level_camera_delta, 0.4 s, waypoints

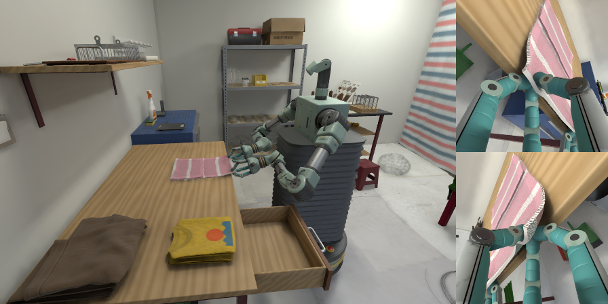R 4 587 1271, -93 30 -19, 30 95 6, 0, tips 0 -11 143, 6 5 142, -5 4 142. L 23 585 1095, -95 31 0, -31 -95 0, 0, tips 0 10 145, 3 -5 144, -7 -4 145. Base. Camera 1379, 0 39 92, 100 1 0

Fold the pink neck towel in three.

R502497500499503488511t500517490i479487483m520487484 L502497500503498489523t500478486i477516480m527516477 B500500500
